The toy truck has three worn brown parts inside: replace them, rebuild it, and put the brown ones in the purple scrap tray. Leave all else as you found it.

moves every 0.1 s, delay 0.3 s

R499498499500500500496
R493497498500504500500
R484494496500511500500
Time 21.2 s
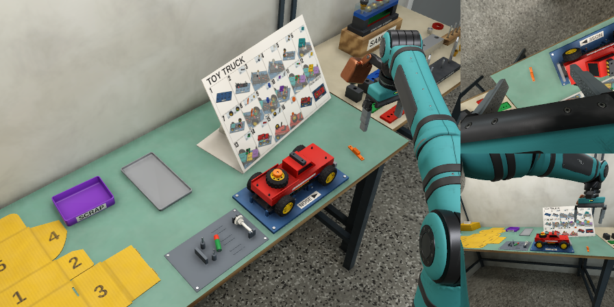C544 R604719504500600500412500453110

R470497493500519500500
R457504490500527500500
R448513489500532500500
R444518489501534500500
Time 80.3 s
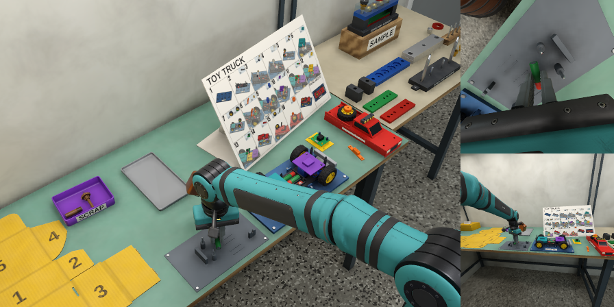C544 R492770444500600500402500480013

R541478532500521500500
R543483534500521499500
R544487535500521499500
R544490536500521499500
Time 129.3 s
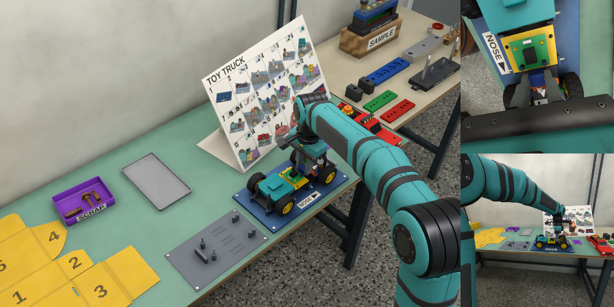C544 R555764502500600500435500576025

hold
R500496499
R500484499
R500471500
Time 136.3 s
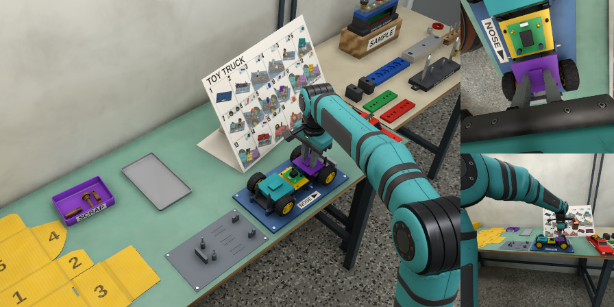C544 R559759506500600500435500576026

R501486500500503500500
R504475504500508500540
R515470516500518500540
R527473529500527500540
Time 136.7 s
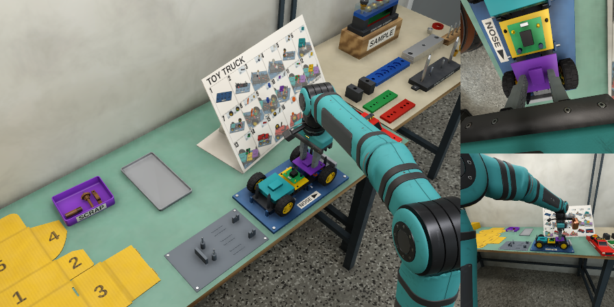C544 R559758506500600501435500576036

R537481539500533500534
R541488543500535499500
R542494544500535499500
R542497545500535499500
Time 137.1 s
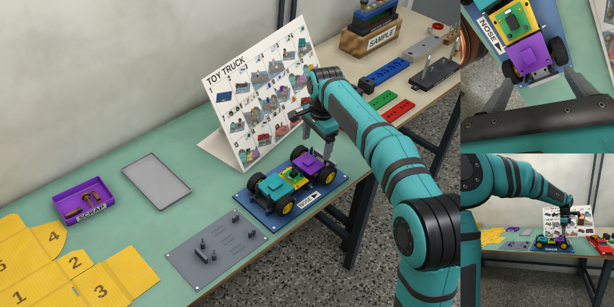C544 R567748515500600501461499592106

R543500545500535499500
R542501545500535499500
R542503544500535499500
R542504544500535499500
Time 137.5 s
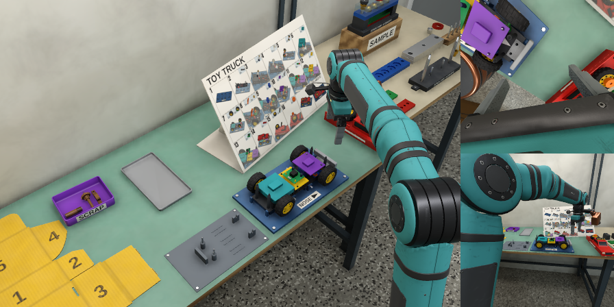C544 R583747532501600500506500600106

R542506544500536499500
R540508543500535499500
R534512535500530499500
R525514526500524499500
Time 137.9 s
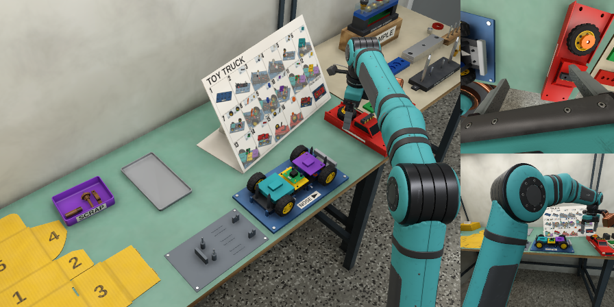C544 R597748546501600499544501590106

R514510514501514499500
R505504505501506500500
hold
R499498498500500500500
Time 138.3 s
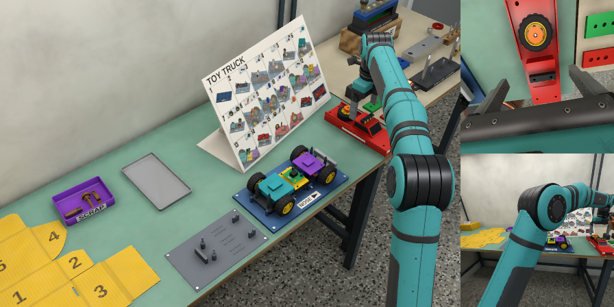C544 R609754560502600498575500566106

hold
R500501499
R500511498
R500524498
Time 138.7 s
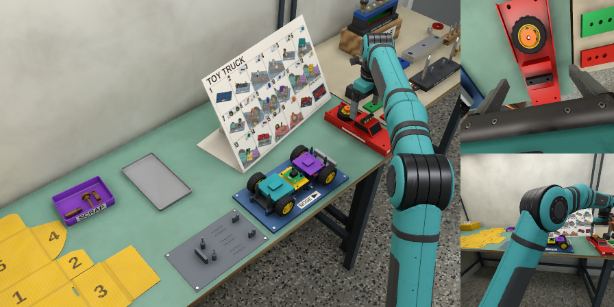C544 R609754560502600498576500565106

R500539498
R500547499
R500541499
R500529499
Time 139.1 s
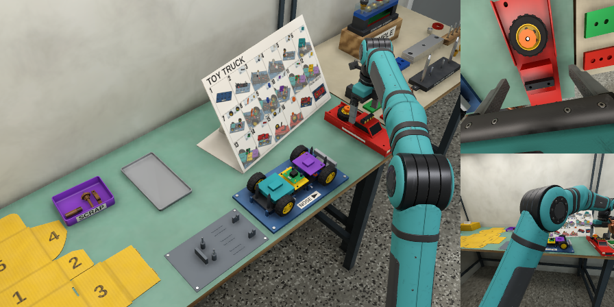C544 R609760560502600498576500565106

R500514498
R500505498500500500464
hold
hold
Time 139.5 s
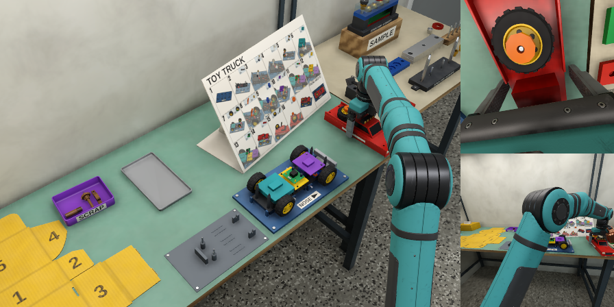C544 R609774560502600498576500565106

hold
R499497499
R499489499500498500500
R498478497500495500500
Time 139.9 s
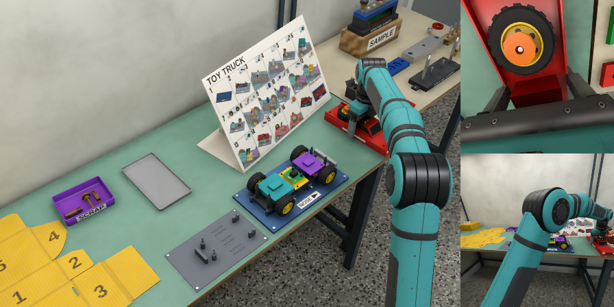C544 R609775560502600498576500565086

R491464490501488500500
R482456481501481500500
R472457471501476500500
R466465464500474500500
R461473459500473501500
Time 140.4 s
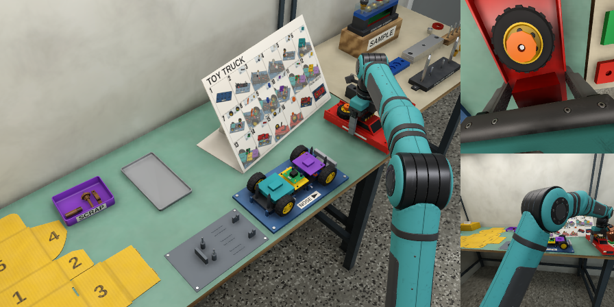C544 R608767558502600498569500572087

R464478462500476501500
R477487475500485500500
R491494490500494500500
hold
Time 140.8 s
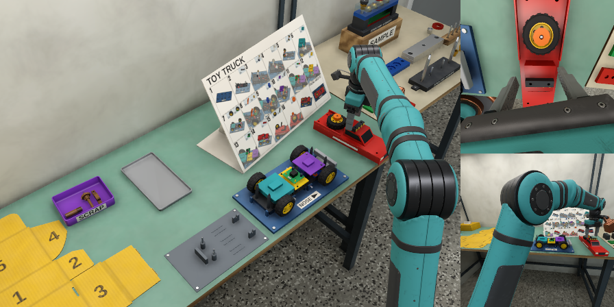C544 R595755545502600499541500591070

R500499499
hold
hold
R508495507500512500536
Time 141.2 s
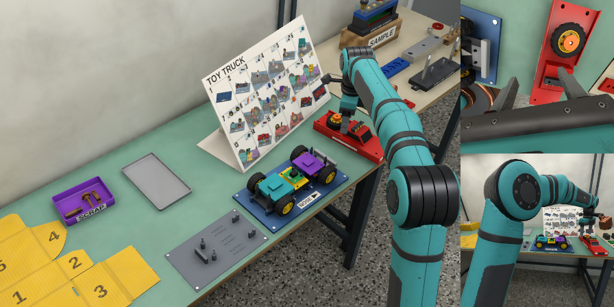C544 R591753541502600500533500595070

R516494516500524500500
R522499522500533500500
R520505521499532499500
R513505513500522499500
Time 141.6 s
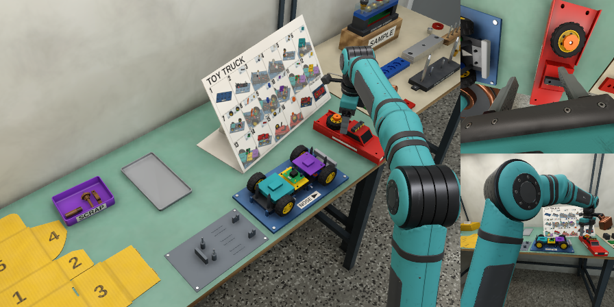C544 R592753542502600500536500593082

hold
hold
R500498498500500500500
R500499499
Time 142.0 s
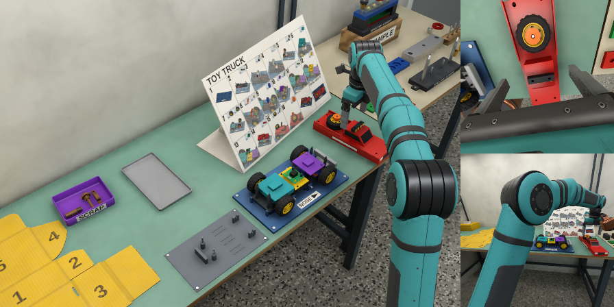C544 R599754550502600498568500573106

R500501499
R499511499
R499525499
R500540499
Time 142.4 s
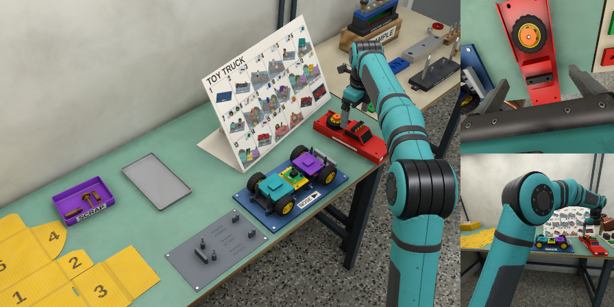C544 R599754550502600498570500571106

R500547499
R500541499
R499530499
R499514498
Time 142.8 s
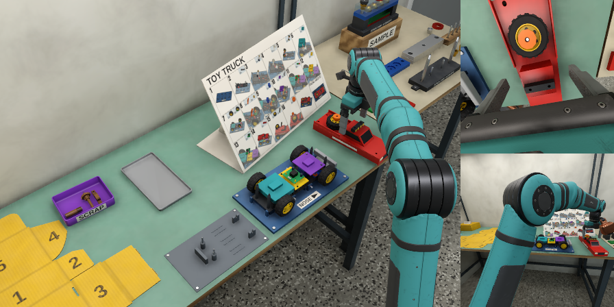C544 R599762550502600498570500571106

R500504498500501500464
hold
R500498499
hold
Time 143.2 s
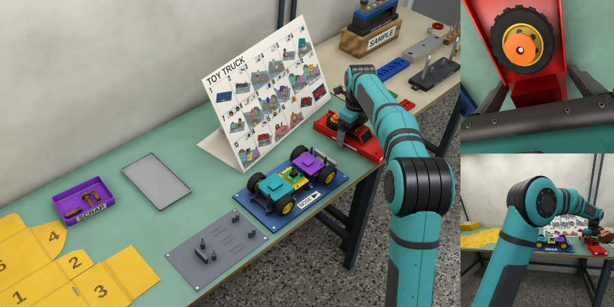C544 R599775550502600498570500571106

R499497499500499500500
R499489499500498500500
R498479498500495500500
R493465491501488500500
R485456483501479500500
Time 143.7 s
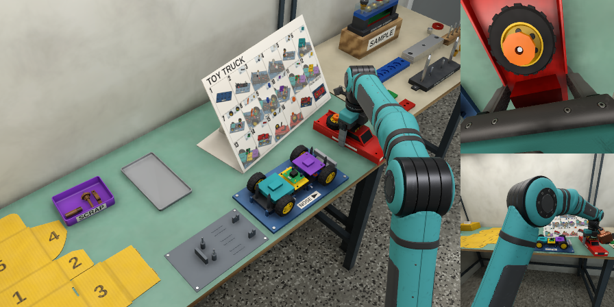C544 R599775550502600498570500571086

R475455473501474501500
R468461466500472501500
R463470461500472501500
R460475459500471500500
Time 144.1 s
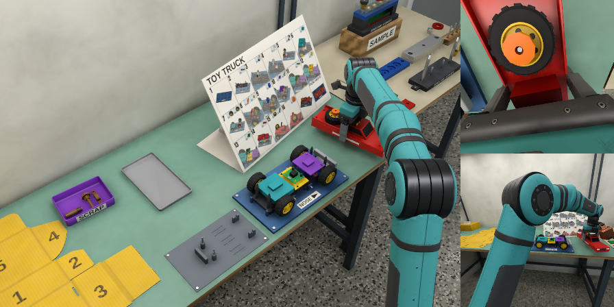C544 R596763546502600499556500583086

R459479457500471500500
R459482456500471501500
R458485455500472501500
R458487455500472501500
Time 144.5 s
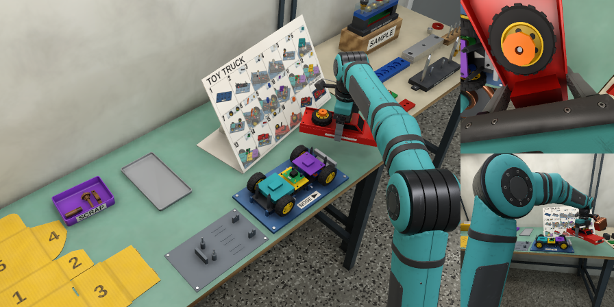C544 R584753534502600500527500596086

R458489456500472501500
R458490456500471501500
R457494455500471501500
R458498455499472501500
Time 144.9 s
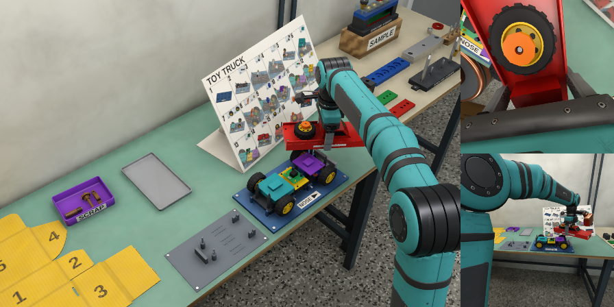C544 R567747516501600500485500599086

R463507461499474501500
R470515469499478501500
R482522481500485501500
R492521490500492501500
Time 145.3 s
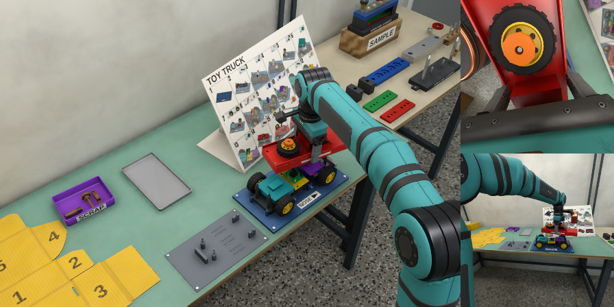C544 R551746500501600500450500587086

R499513497
R500505499
hold
hold
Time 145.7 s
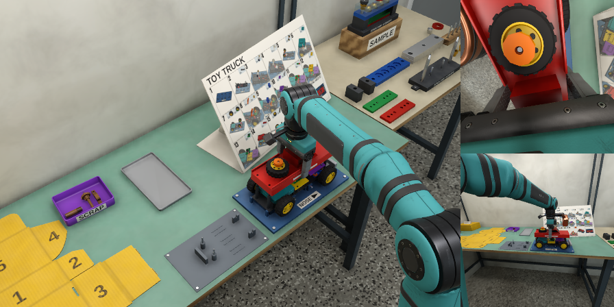C544 R545753494500600500436500577086

R501507500
R501514500
R501519500
R500517499
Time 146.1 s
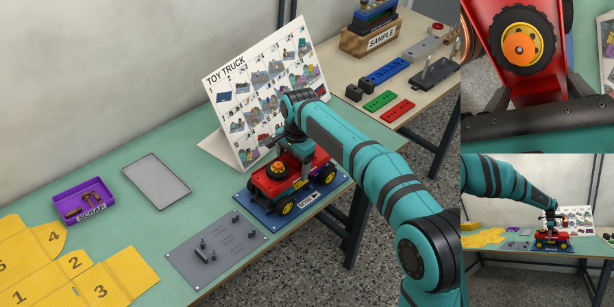C544 R545755494500600500435500576086

R500515499
R500514499
R500516499
R500520499
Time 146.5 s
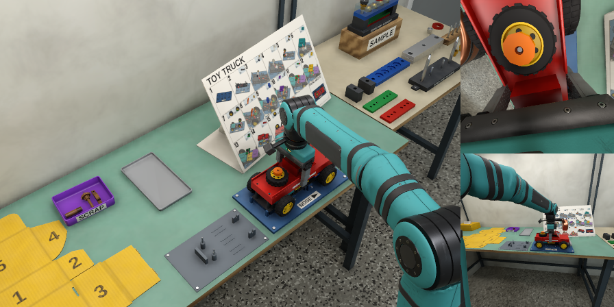C544 R545762494500600500435500576086

R500521499
R500520499
R500515499
R500509499
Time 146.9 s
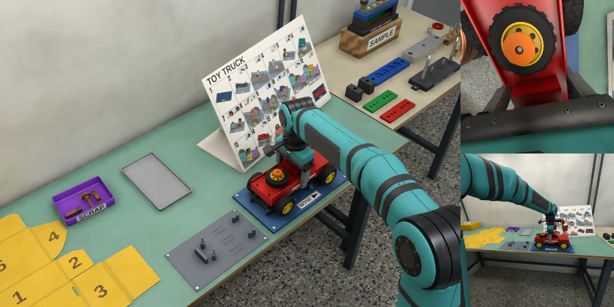C544 R545762494500600500435500576086

R500503499
R500498499
R500497499
hold
hold
R500497499500499500515
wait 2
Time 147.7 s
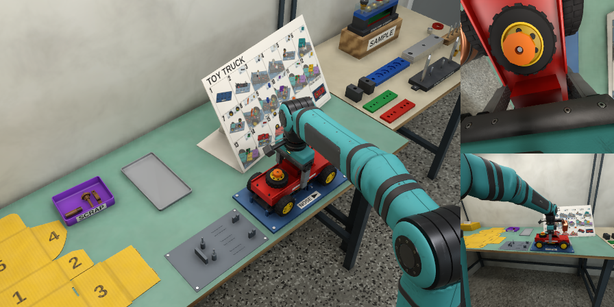C544 R545762494500600500435500576086

hold
R500491499500500500510
R500477499
R500460499
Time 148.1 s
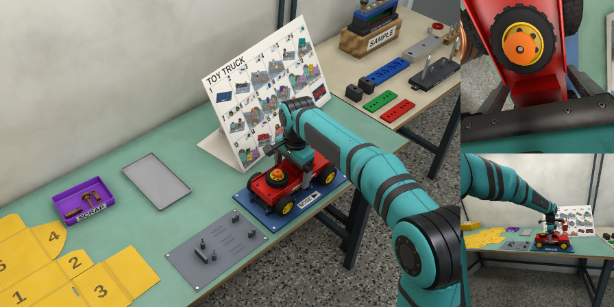C544 R545762494500600500435500576101

R500447499
R500440499
R500438499
R500442499
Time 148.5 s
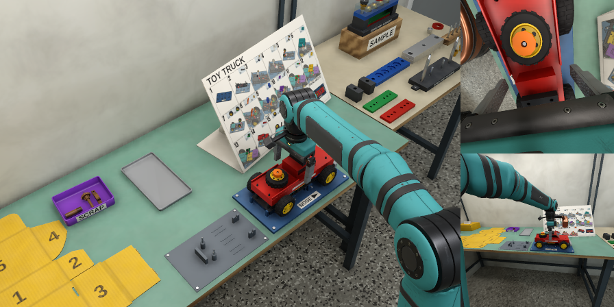C544 R545750494500600500435500576110

R500449499
R500463499
R500480499
hold
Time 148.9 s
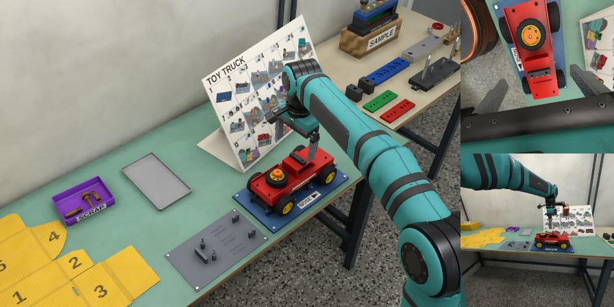C544 R545731494500600500435500576110

hold
hold
hold
hold
R501500500
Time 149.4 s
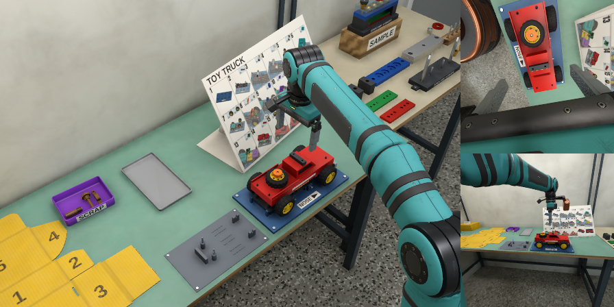C544 R545724494500600500435501576110

hold
hold
hold
hold
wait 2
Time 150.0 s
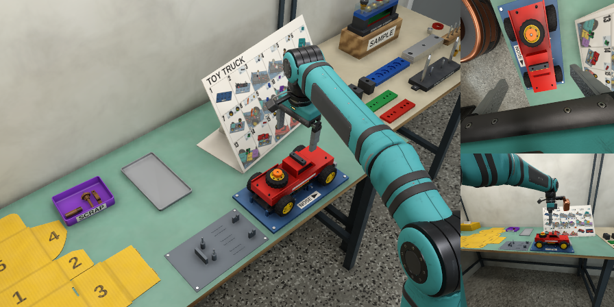C544 R545724494500600500435501576110

hold
hold
hold
hold
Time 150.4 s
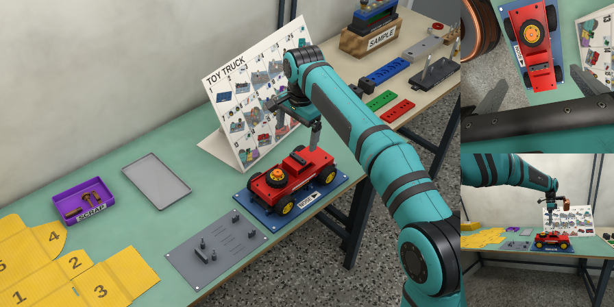C544 R545724494500600500435501576110

hold
hold
hold
hold
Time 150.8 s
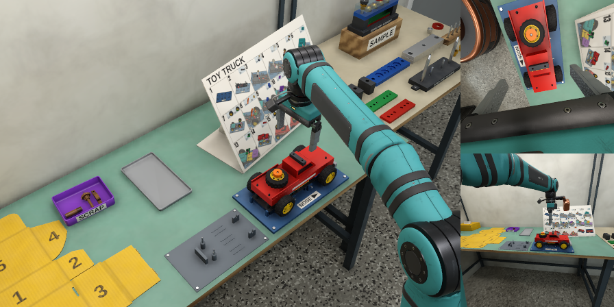C544 R545724494500600500435501576110

done
